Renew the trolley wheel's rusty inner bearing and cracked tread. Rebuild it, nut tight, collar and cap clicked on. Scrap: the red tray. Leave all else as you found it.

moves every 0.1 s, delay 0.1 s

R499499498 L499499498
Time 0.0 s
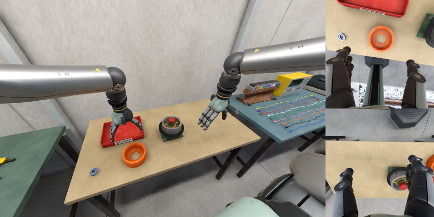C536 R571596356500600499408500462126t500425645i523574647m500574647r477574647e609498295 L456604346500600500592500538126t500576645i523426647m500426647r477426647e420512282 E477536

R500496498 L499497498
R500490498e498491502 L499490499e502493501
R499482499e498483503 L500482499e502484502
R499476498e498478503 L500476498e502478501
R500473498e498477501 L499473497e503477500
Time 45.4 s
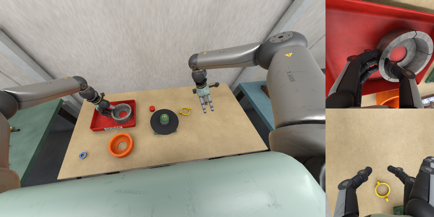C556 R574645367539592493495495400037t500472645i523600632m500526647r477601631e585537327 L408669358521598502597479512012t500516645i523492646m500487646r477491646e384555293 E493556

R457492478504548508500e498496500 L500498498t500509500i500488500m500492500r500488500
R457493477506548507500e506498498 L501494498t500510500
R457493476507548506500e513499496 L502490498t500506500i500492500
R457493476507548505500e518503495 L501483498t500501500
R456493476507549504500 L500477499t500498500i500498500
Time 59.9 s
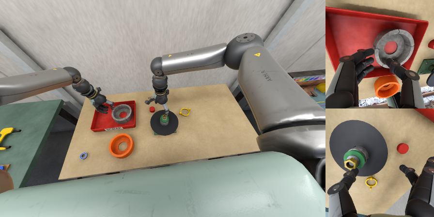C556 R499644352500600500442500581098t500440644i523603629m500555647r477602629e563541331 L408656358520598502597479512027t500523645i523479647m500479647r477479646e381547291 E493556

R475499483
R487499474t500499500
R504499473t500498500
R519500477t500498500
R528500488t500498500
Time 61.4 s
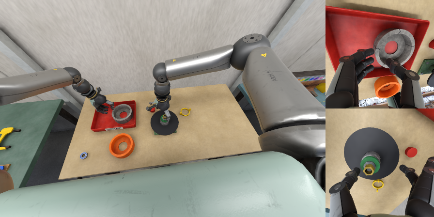C556 R502644341500600500442500582095t500443645i523603629m500555647r477602629e568541331 L408656358521598502597479512027t500523645i523479647m500479647r477479646e381548291 E493556

R501498520
R499498520
R497498516
R492499511
R487499507t500505500
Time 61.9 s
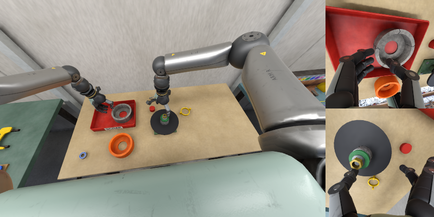C556 R502642350500600500442500582100t500438645i523603629m500555647r477602629e567540331 L408654358521598503597479512027t500523645i523479647m500479647r477479646e381547291 E493556

R484499502t500506500
R482499495t500506500
R483499487
R488499483t500499500
R497499482t500497500
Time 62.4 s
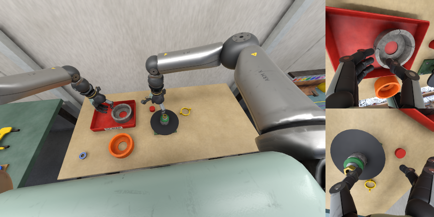C556 R495642349500600500442500581090t500448645i523603629m500555647r477602629e561540330 L408654357521598502597479512027t500523645i523479647m500479647r477479646e381547290 E493556

R505500483t500495500
R511501485t500493500
R516501489t500492500
R519500495t500491500e510497499
R520500502t500492499
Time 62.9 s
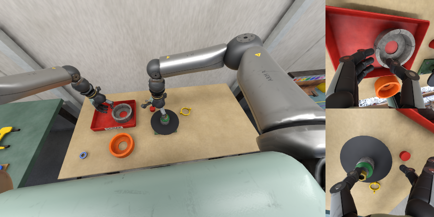C556 R498641343500600500443500582096t500442645i523603629m500555647r477602629e565540331 L409654358521598502597479512027t500523645i523479647m500479647r477479646e381547291 E493556

R516500508
R511500511
R504499513t500502500
R498499513t500503500
R492499510t500505501
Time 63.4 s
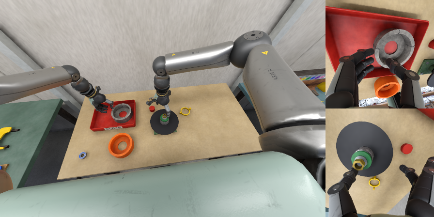C556 R502641348500600500442500582101t500437644i523603629m500555647r477602629e567539330 L408653358521598502597479512027t500523645i523479647m500479647r477479646e381547290 E493556

R488499507t500506501
R484499502t500507501
R481499495t500508501
R476498484t500508501
R473499475t500508501
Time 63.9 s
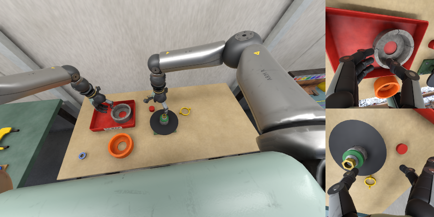C556 R496641351500600500440500580092t500446645i523603629m500555647r477602629e559539330 L408653357520598502597480512027t500523645i523479647m500479647r477479646e379547289 E493556

R486501465t500501500
R509500470t500498500e512501500
R525499484t500496500e523496500
R533500497t500496500
R523501502
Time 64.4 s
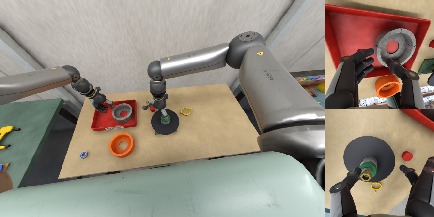C556 R500642341500600500442499581093t500445645i523603629m500555647r477602629e565540331 L409654358521598503597479512027t500523645i523479647m500479647r477479646e382547291 E493556

hold
hold
hold
hold
hold
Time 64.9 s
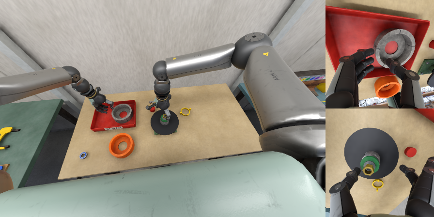C556 R502642341500600500442500582095t500443645i523603629m500555647r477602629e569540331 L408655358521598502597479512027t500523645i523479647m500479647r477479646e381547291 E493556

hold
hold
R505499494500493500500t500503500m500499500
R509499488500486500500t500506500m500495500
R511499486500485500500t500509500m500492500
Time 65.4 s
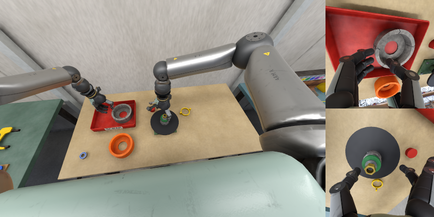C556 R504642339500600500437500577093t500444645i523603629m500555647r477602629e570540330 L408655358521598502597479512027t500523645i523479647m500479647r477479646e381547290 E493556

R510499487500488500500t500510500m500489500
R506499492500493500500m500489500
R502499497t500506500m500489500
R501499499t500505500m500489500
Rt500506500m500488500
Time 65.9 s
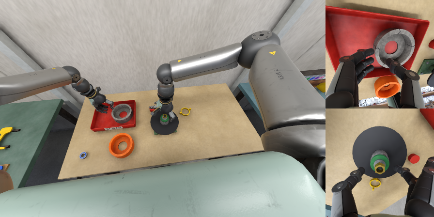C556 R506642335500600500426500567067t500455645i523603629m500540647r477602629e573539330 L408654358521598502597479512027t500523645i523479647m500479647r477479646e381547291 E493556

Rt500507500m500488500
Rt500508500m500488500
Rt500510500m500488500
Rt500511500m500489500
Rt500512500m500495500
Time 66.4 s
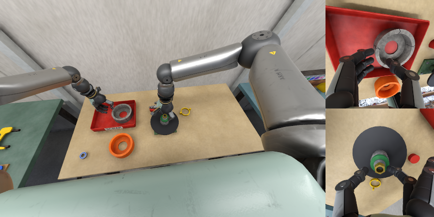C556 R506642335500600500426500567036t500467646i523603629m500520647r477602629e573539330 L408654358521598502597479512027t500523645i523479647m500479647r477479646e381547291 E493556

Rt500513500m500496500
Rt500504499m500497499
Rt500508497i500498501m500483494r500498502
Rt500519491i500496504m500466482r500495504
R502499498500498500500t500530484i500494505m500454467r500494505
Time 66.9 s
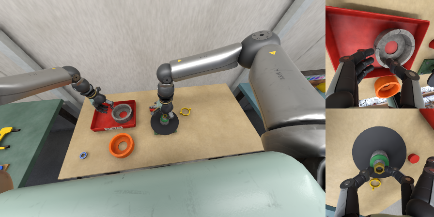C556 R506642336500600500426500567020t500478644i523601630m500516646r477602630e573539330 L408655358521598502597479512027t500523645i523479647m500479647r477479646e381547291 E493556

R502499497500487500500i500494505m500455466r500494505
R502499497500474500500t500529485i500494505m500453466r500494505
R502498497500460499500t500530484i500494505m500453465r500494505e494491500
R503498497500450499500i500493505m500452464r500494504
R503498497500445499500i500495503e494486499
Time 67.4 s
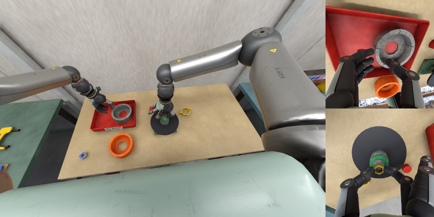C556 R506642335500600500404500527017t500480643i523593637m500515645r477592638e572537330 L408654358521598502597479512027t500523645i523479647m500479647r477479646e381547290 E493556

R503498498500444499500i500497502r500497502
R504498498500444499500i500497502m500452465r500495503e492485498
R504498498500444499500t500529485i500496503m500453465
R504498498500444499500i500497502r500497502
R504498499500444499500i500500499m500453466r500498501e491486498
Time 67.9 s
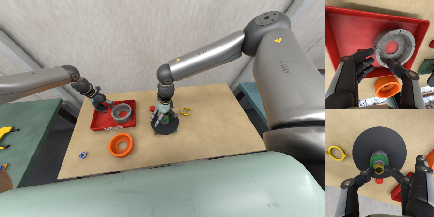C556 R506641335499600500437499423017t500480643i523587642m500514645r477585642e569528329 L408653358521598502597479512027t500523645i523479647m500479647r477479646e381547290 E493556

R504498499500444499500e491486498
R504498500501444499500e489485497
R504498500501444499500i500505497r500499500
R504498500501444499500
R504498501500444499500m500454467r500498501e498499500
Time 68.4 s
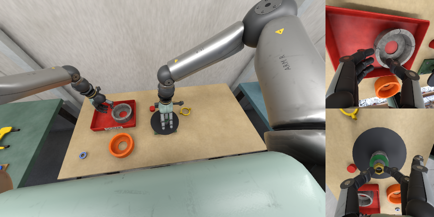C556 R507641335500600500526500403017t500480643i523585643m500514645r477583643e565521328 L408654358521598502597479512027t500523645i523479647m500479647r477479646e381547291 E493556

R503498501500444499500r500496502e499500500
R503498501500443500500e501501500
R502498501501444500500
R502499501501445500500e501502501
R502499501500443500500
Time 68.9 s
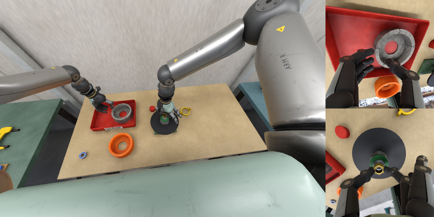C556 R507641335500600500597500474017t500480643i523588640m500514646r477579645e564520327 L408654358521598502597479512027t500523645i523479647m500479647r477479646e381547291 E493556

R502499500500444500500e500501500
R501499500500445499500t500528486r500499500e498501500
R501499500500444499500e500504501
R500499500500444500500
R500499499500445500500
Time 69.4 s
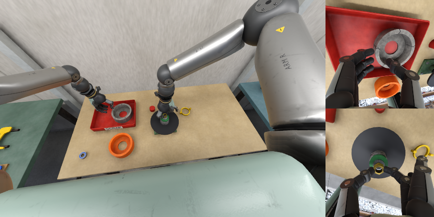C556 R507641336500600500570500572017t500480643i523588640m500514646r477578645e564520327 L408654358521598502597479512027t500523645i523479647m500479647r477479646e381547291 E493556

R501499499500448500500
R501498499500468500500
R501496498500489500500
R501495499500498500500
R502495499
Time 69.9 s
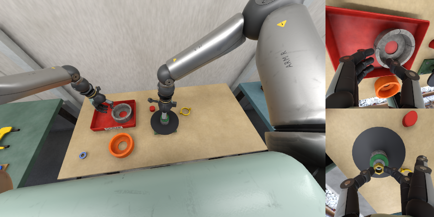C556 R507640335500600500517500599017t500480643i523588640m500514646r477578645e561516326 L408654358521598502597479512027t500523645i523479647m500479647r477479646e381547291 E493556

R501496499
hold
R501499499
hold
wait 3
R501495499
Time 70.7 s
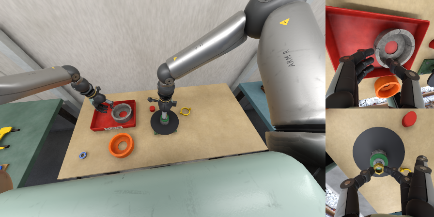C556 R507639336500600500517500599017t500480643i523588640m500514646r477578645e562515326 L408654358521598502597479512027t500523645i523479647m500479647r477479646e381547291 E493556

R502491499500501500500
R509490498500505500500
R519492496500509500500
R530504495500515501500
R539517494500520501500e536519503
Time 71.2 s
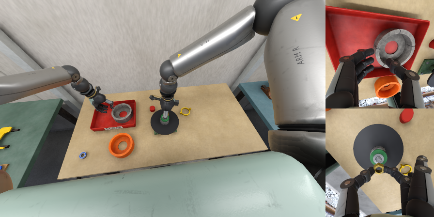C556 R511635335500600500524500597017t500480643i523588640m500514646r477578645e567513325 L408654358521598502597479512027t500523645i523479647m500479647r477479646e381547291 E493556

R543524493500522500500e542530503
R542526494500522500500e545541501
R541528493500522500500e550547496
R541529493500522500500e550548490
R538531493500521500500e539542488
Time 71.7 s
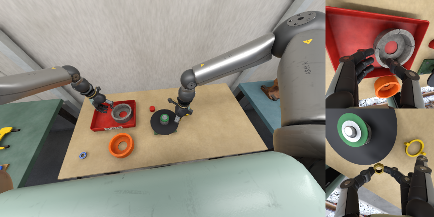C556 R532648332500600500560501580017t500480643i523588640m500514646r477578645e590530324 L408654358521598502597479512027t500523645i523479647m500479647r477479646e381547290 E493556

R533532495501518500500e531536488
R525534495501513500500e520532490 Le503502503
R516531497500508500500
R508523499500504500500
R502513500
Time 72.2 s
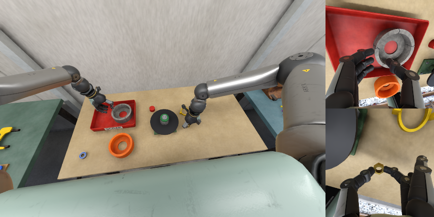C556 R548667329500600499581501558017t500480643i523588640m500514646r477578645e605550318 L408654358520598502597479512027t500523645i523479647m500479647r477479646e380547291 E493556

R500506499
hold
hold
hold
hold
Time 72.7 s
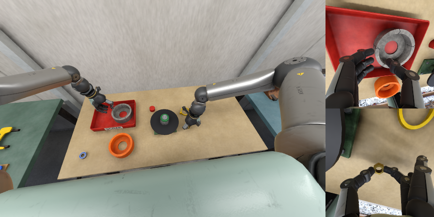C556 R548670329500600500582500558017t500480643i523588640m500514646r477578645e605551318 L408654358521598502597479512027t500523645i523479647m500479647r477479646e381547291 E493556

hold
hold
R499499499
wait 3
R501504499
R501509498
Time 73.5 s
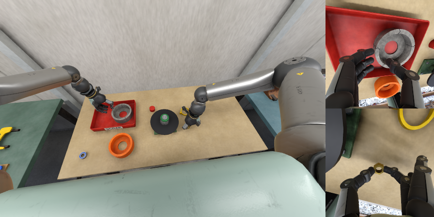C556 R548670329500600500582500558017t500480643i523588640m500514646r477578645e605551318 L408654358521598502597479512027t500523645i523479647m500479647r477479646e381547291 E493556

R500511498
R500511500
R500509500
R500507499
hold
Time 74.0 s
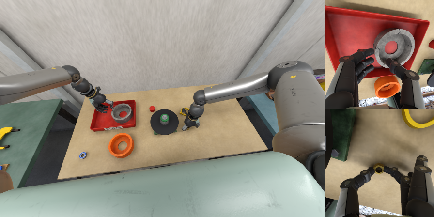C556 R548676329500600500582501558017t500480643i523588640m500514646r477578645e603555319 L408654358521598502597479512027t500523645i523479647m500479647r477479646e381547291 E493556

hold
hold
hold
hold
Rt500515495m500473487
R501499499500501500500t500499500m500499500
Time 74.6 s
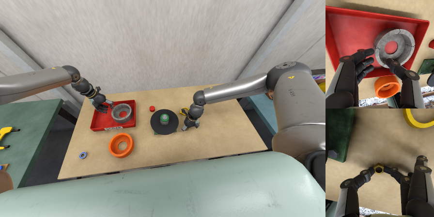C556 R547676329500600500582500558017t500480643i523588640m500514646r477578645e603555319 L408654358521598502597479512027t500523645i523479647m500479647r477479646e381547291 E493556

Rm500500501
R500500499500500500500m500501500
Rt500500499
Rm500500499
R501499499t500496500i500501499m500504499r500502499
R501498499t500491501i500507495m500511500r500512493
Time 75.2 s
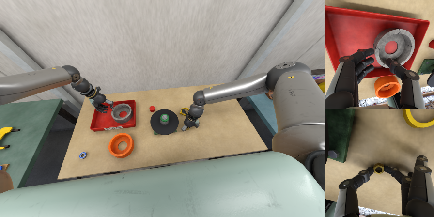C556 R547676329500600500582500557023t500477643i523589640m500517646r477578645e603555319 L408654358521598502597479512027t500523645i523479647m500479647r477479646e381547291 E493556

R501494499t500491501i500509493m500511500r500517491
R500489499t500495501i500508494m500506500r500516490
R500487499t500499501m500502500r500512491
R500488499t500501501i500510492r500507494
R500493499t500502501r500508493
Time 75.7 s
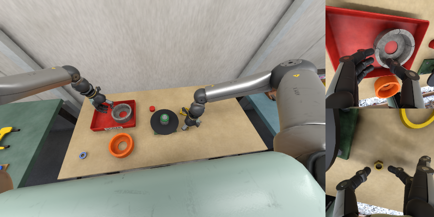C556 R548672329500600500582500557040t500469644i523594637m500527646r477596635e605553319 L408654358521598502597479512027t500523645i523479647m500479647r477479646e381547291 E493556

Ri500507494r500507494
Ri500504496r500504496
hold
Ri500503497r500501499
Ri500503498
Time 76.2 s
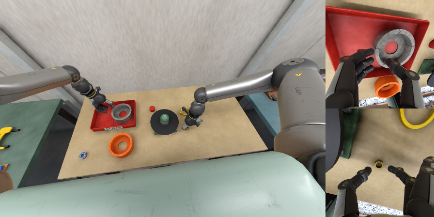C556 R547671329500600500582500557038t500471645i523600632m500527646r477602629e605552318 L408654358521598502597479512027t500523645i523479647m500479647r477479646e381547291 E493556

hold
hold
Rt500498501i500500499m500502501r500498501
Rt500486504i500493506m500513504r500492507
Rt500474504i500483512m500528504r500483512
Rt500463501i500476515m500540500r500476515
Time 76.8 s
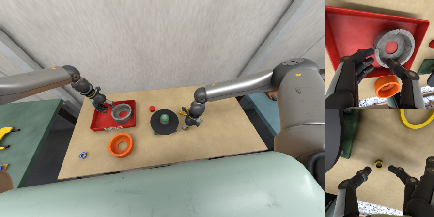C556 R547671329500600500582500557045t500468647i523600631m500531648r477600631e605552318 L408654358521598502597479512027t500523645i523479647m500479647r477479646e381547291 E493556

Rt500467497i500479511m500530497r500479511
Ri500487506m500520496r500487506
Rt500486496
hold
hold
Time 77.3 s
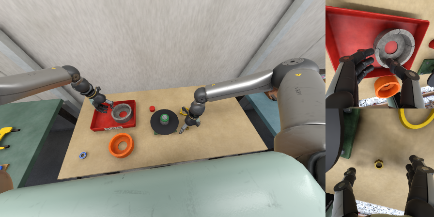C556 R547671329500600500582500557126t500428646i523575646m500573647r477575646e605552318 L408654358521598502597479512027t500523645i523479647m500479647r477479646e381547291 E493556

R501494499t500502499i500496500m500497499r500496500
R500487499t500507500i500493500m500493500r500493500
R498476499t500510500i500490500m500491500r500491500
R494467500t500510500i500490500m500490500r500490500
R486460501t500508500i500490500m500490500r500490500
